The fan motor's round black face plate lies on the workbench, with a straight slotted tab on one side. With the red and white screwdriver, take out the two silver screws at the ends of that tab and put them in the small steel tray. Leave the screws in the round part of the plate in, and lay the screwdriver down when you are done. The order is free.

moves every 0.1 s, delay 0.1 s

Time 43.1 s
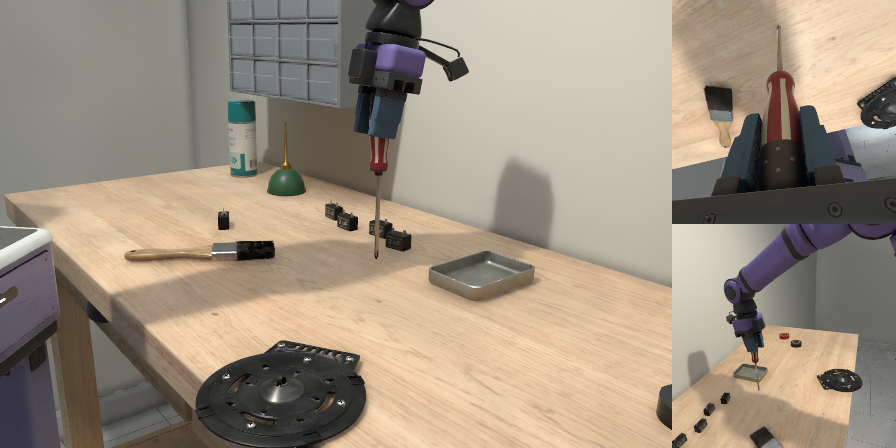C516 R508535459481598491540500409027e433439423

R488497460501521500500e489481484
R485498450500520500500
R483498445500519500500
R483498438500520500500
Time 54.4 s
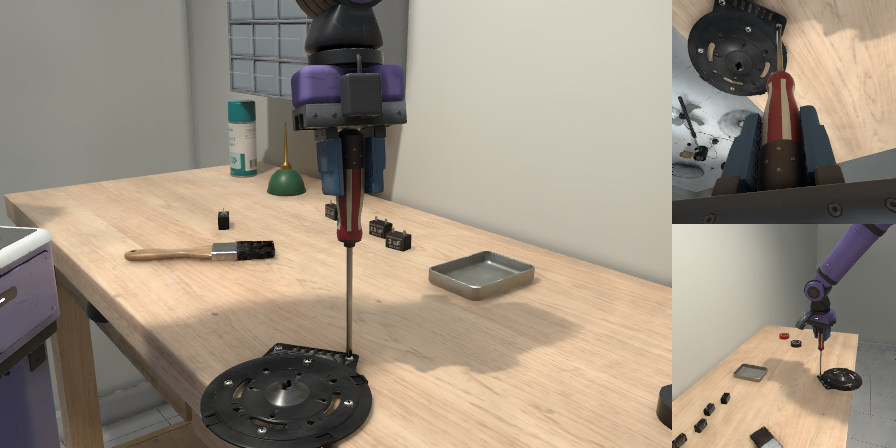C516 R502539396509598482588501548027e423418384

R501501504500451500500
R500501502501469500500
R499501501501489500500
hold
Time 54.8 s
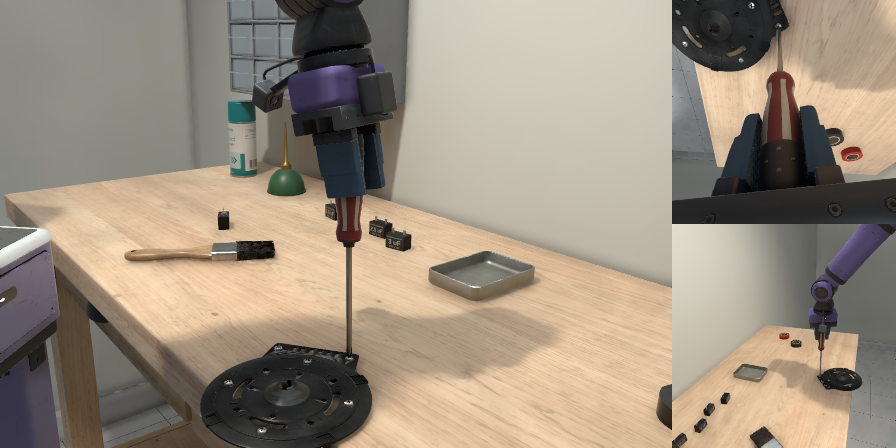C516 R502539396516598489549502587027e422418378

R499501501501499500500
hold
hold
R498496499
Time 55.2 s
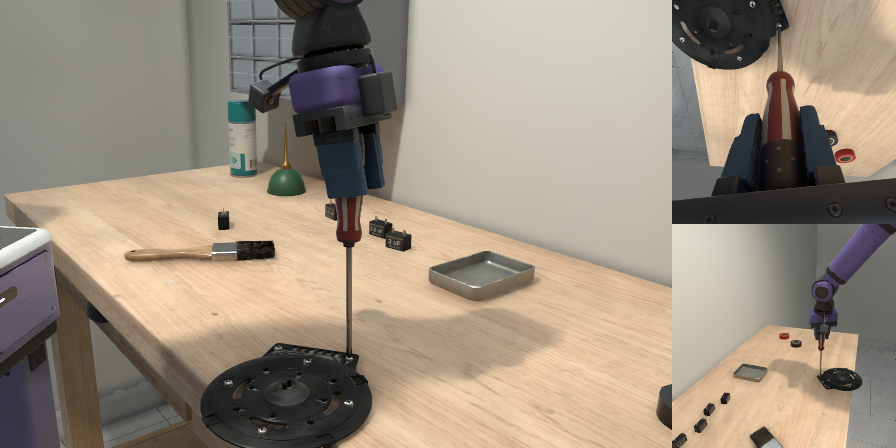C516 R502539396517598489548502588027e422418378

R498491498501502500500
R498490497501515500500
R498494498501529500500
R497497498501541500500
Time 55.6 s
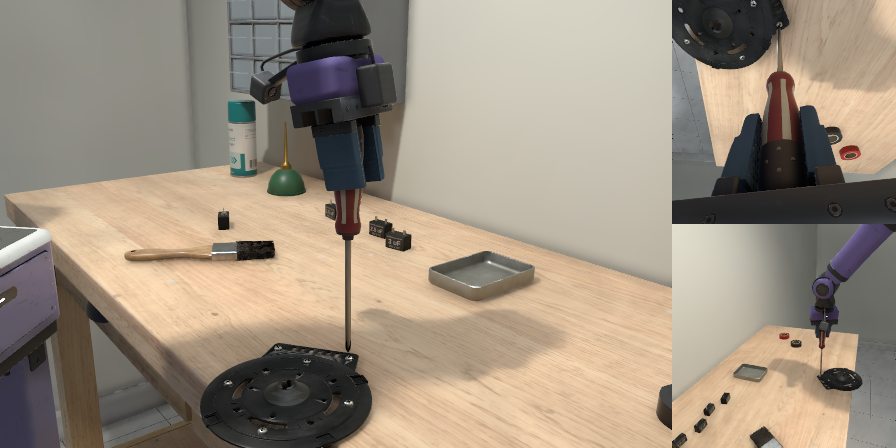C516 R502537396514598487566500575027e421417380

R496498499500548500500
R495499500500551500500
R495499500500552500500
R496498500501552500500e506506517
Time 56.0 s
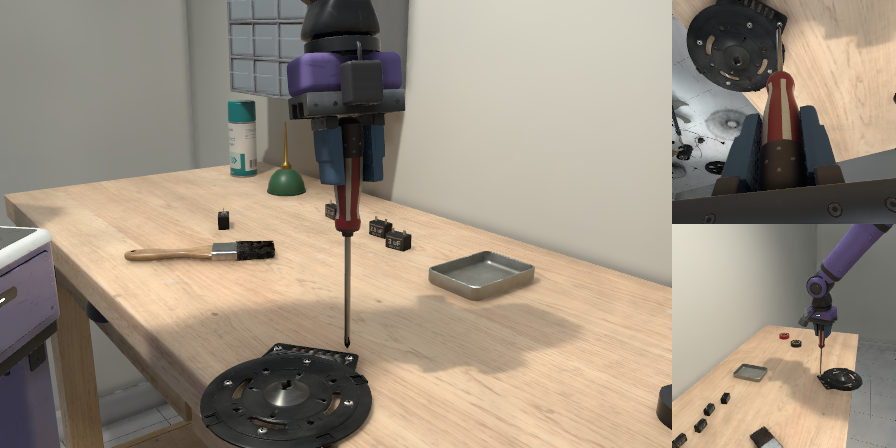C516 R500537395503598481598500520027e423419387

R495499501501552500500
R495499502501552500500
R496499502501553500500
R497498504501552500500
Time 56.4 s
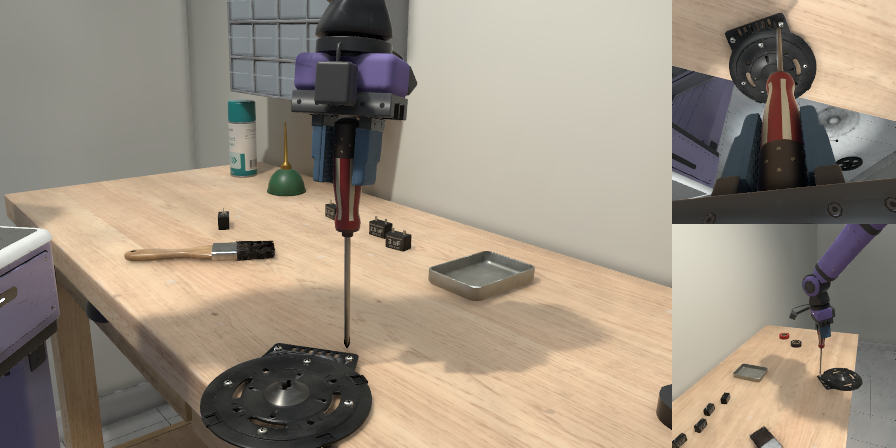C516 R499537396489598485583500444027e425421393

R496499504500552500500
R497499504500552500500
R498499503501551500500
R498499504501551500500e500502507
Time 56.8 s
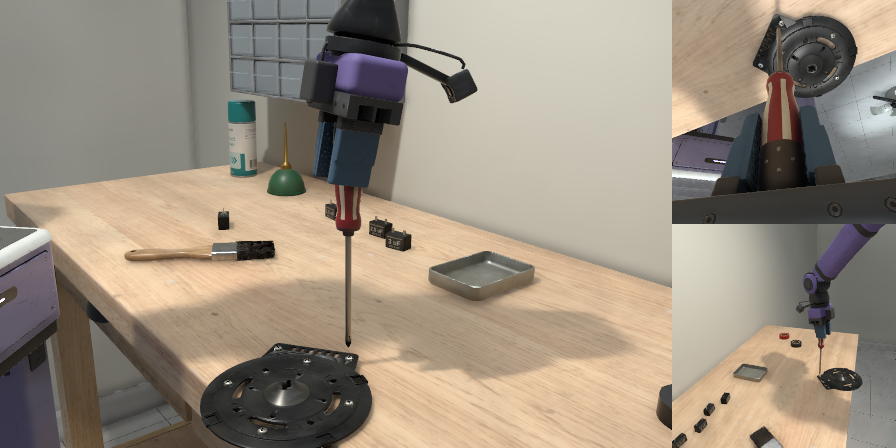C516 R498537397481598496519500402027e426422396

R499499504501552500500e498501509
R500498504501552499500
R501498503501553499500
R501498504501552500500
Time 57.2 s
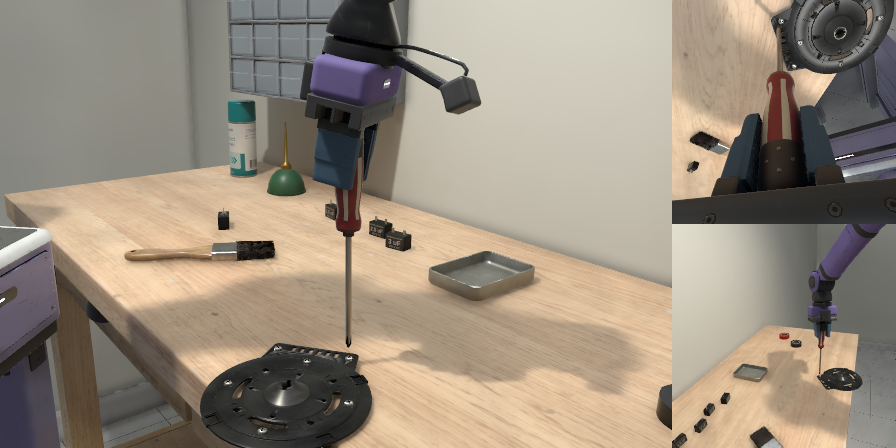C516 R498537399485598511444501417027e424422399

R501499503501552500500
R502499502500551500500
R502499501500552500500
R502498501501552499500e490499516
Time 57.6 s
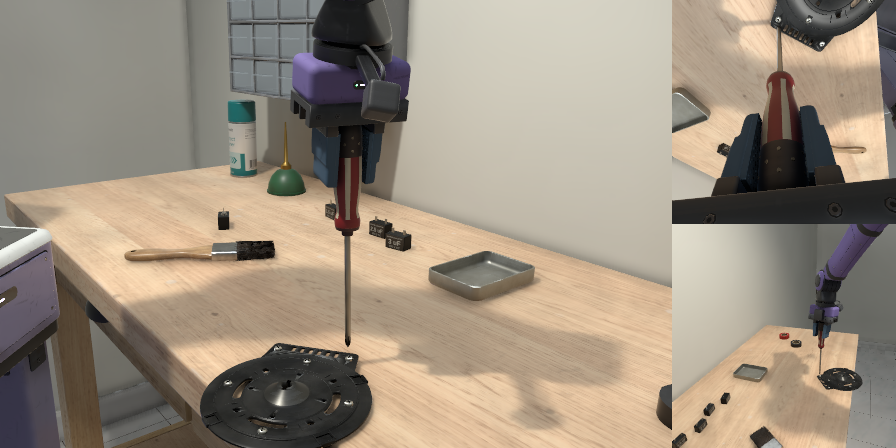C516 R500537401498598519400500491027e421421403

R501498500501551499500
R502499499500551500500
R502499499500549500500
R500498500500531499500
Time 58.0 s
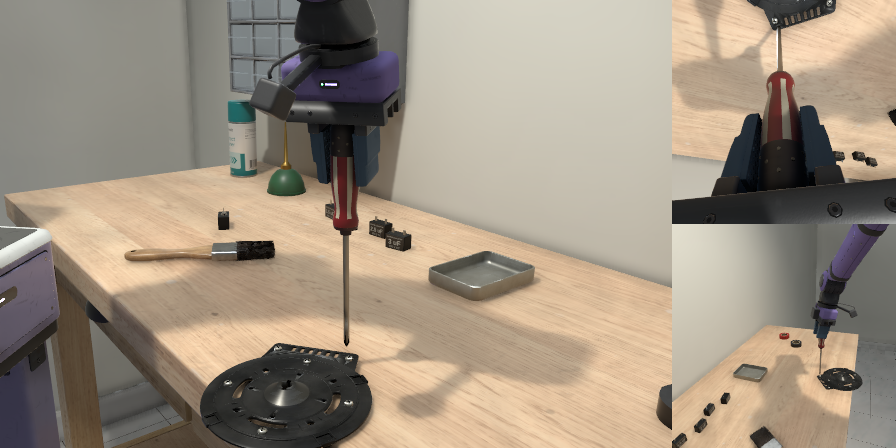C516 R501537400510598516417500555027e417421411

R499498500
hold
R499499500
hold
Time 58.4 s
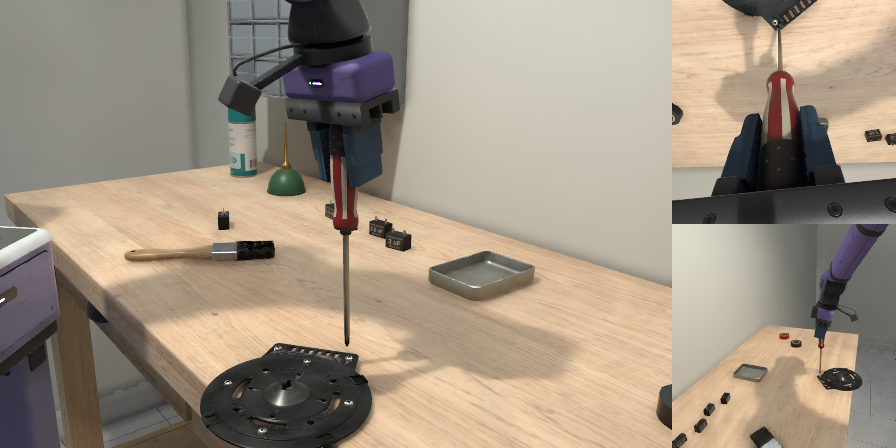C516 R501537400514598513427501569027e416421413

R500500498500500500500
R502501495
R501502496
R499503499
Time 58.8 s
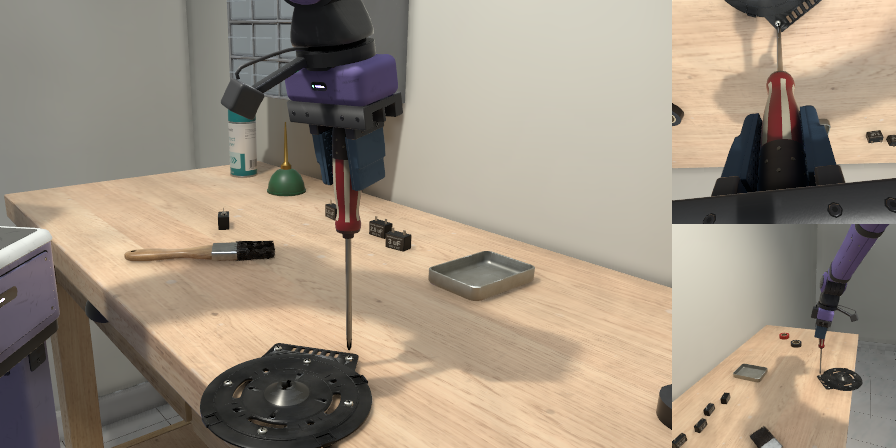C516 R502538399514598513428501569027e417422412

R499503500
R499502499
R499502499
R499503500
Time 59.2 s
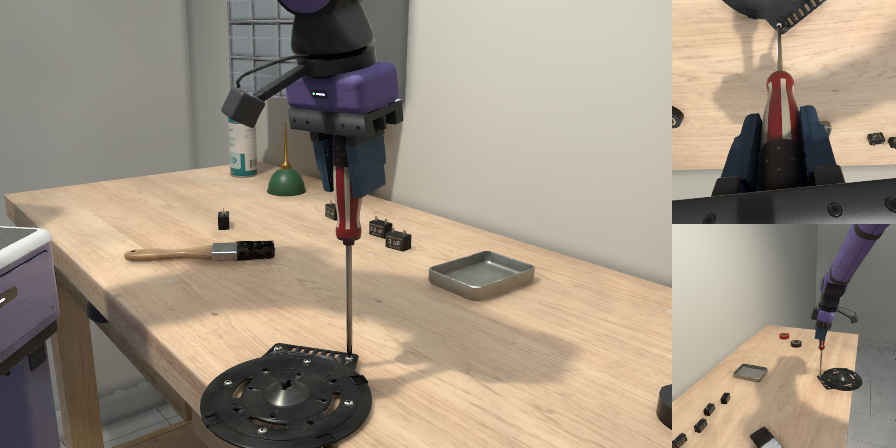C516 R502539399514598513428501569027e418422412

hold
hold
R499501501500492500500
R499501501500482500500
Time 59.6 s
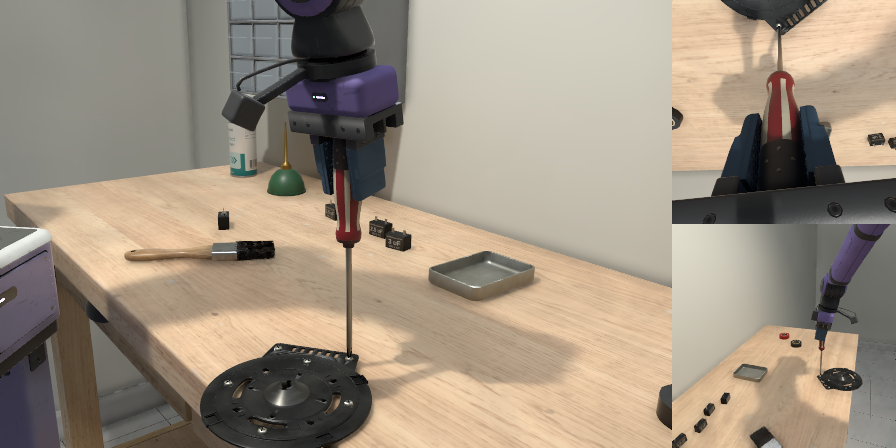C516 R502539399513598514425500566027e418422412

R498501501499467500500
R496501501499454499500
R496501501500448499500e510501482
R496501500500446499500
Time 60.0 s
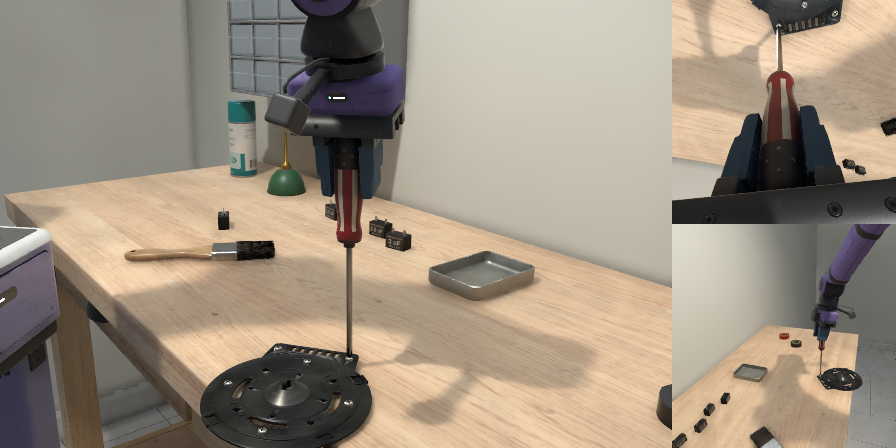C516 R501539399502598519401500510027e422422405

R496501500499445499500
R496501500500445499500
R496501499500445499500
R496501498500446499500
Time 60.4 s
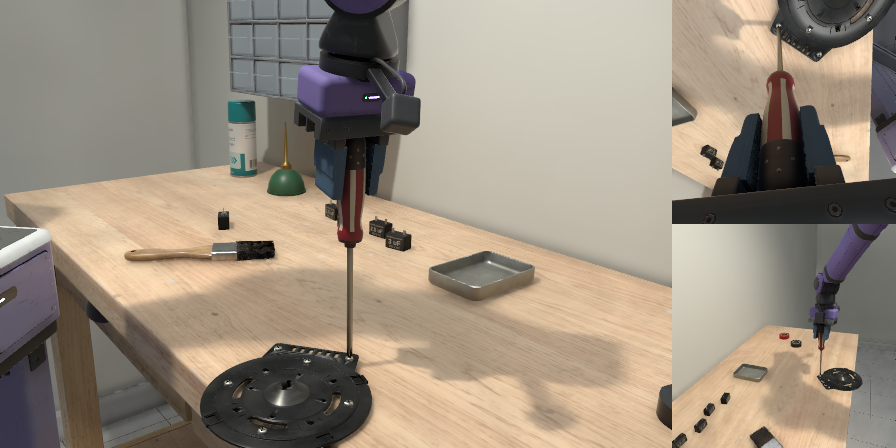C516 R499539399486598513430499428027e426423399

R497501498501445499500
R498501497501445499500
R499501498501445499500e504502496
R499501498501446500500
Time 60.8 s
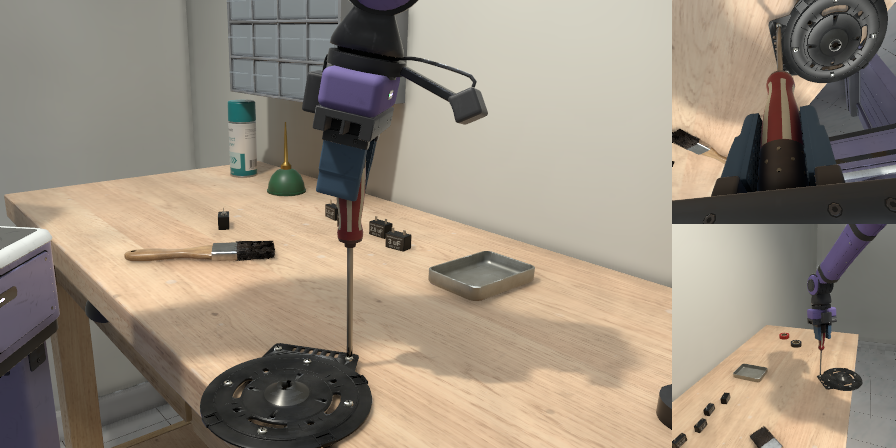C516 R499539397480598499503499400027e428424397

R500501498501445499500
R500501498501445500500
R501501498501446500500
R501501499502445500500
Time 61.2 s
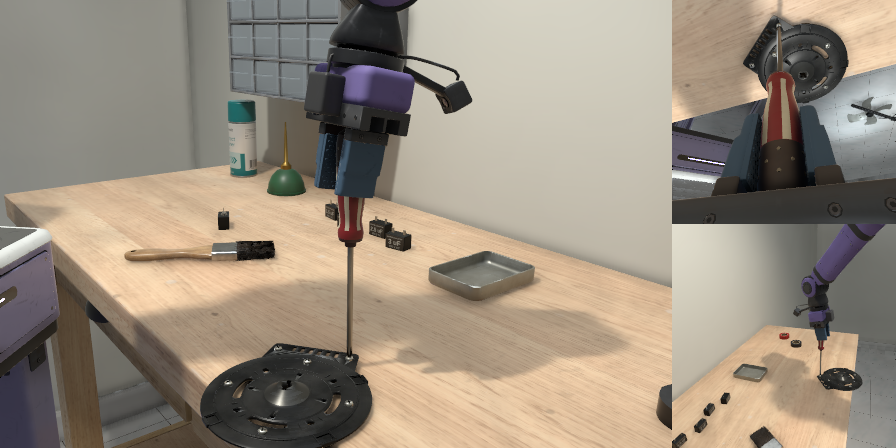C516 R499539396485598486568499426027e427423394

R502501499502445500500
R502501500501446500500
R502501501501446500500
R502501501501446501500
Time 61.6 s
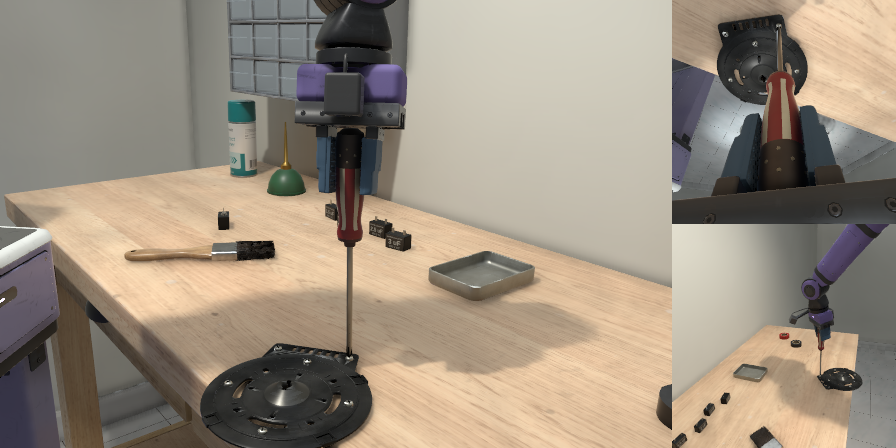C516 R500539395499598479600500498027e425420389

R502501502501446501500
R502501503501445501500
R501501503501445501500e497497479
R501501503501449500500
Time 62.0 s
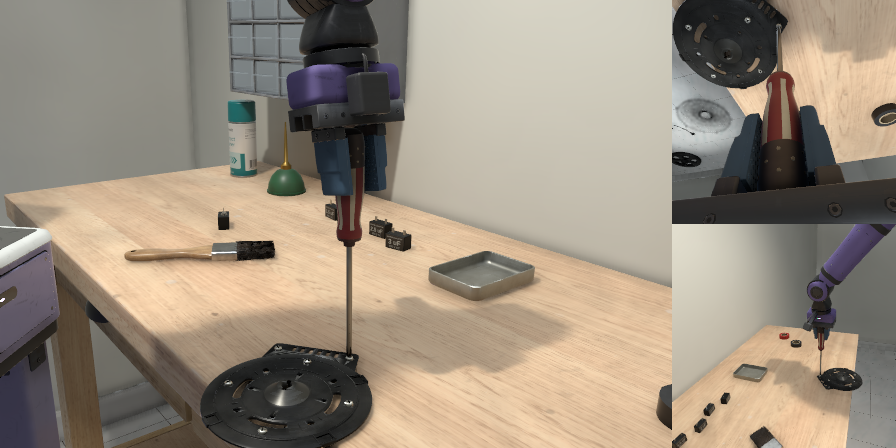C516 R502539396513598485571502570027e423418381

R500501503501467500500
hold
hold
hold
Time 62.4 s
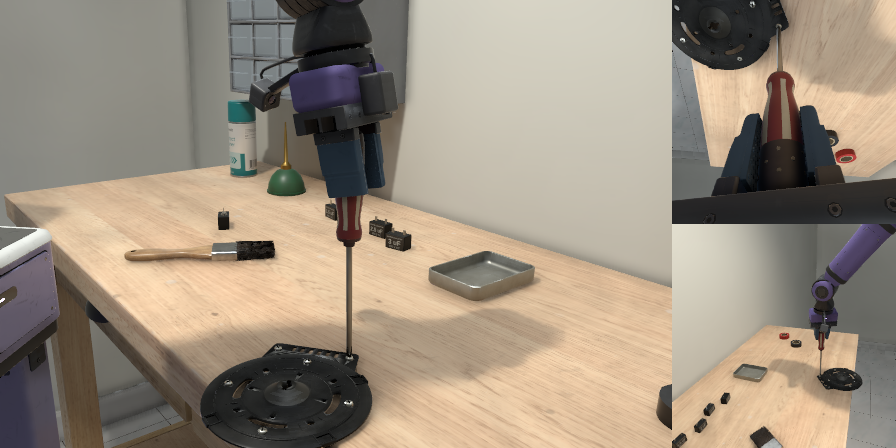C516 R502539396516598489548502588027e422418377

R498496500
R498491498501502500500
R498491497501514500500
R497495498501528500500
R497497499501541500500
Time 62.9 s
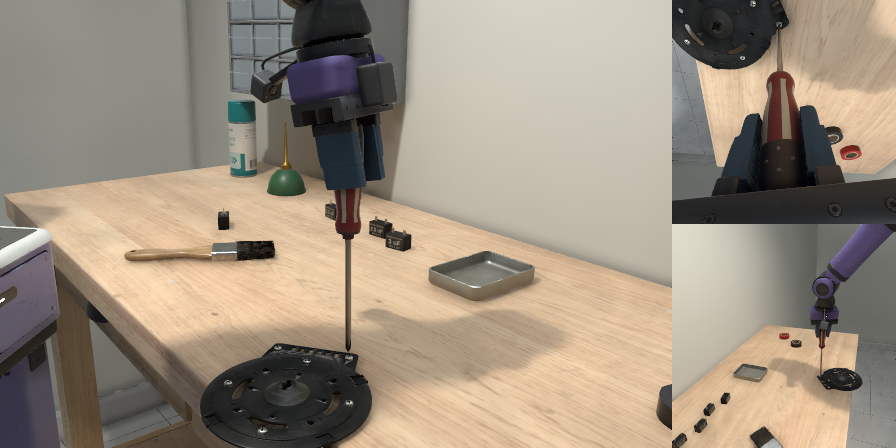C516 R502537396515598489560500580027e421417379

R496497499500549500500
R496498499500552500500
R495499500500553500500
R495499501501552500500
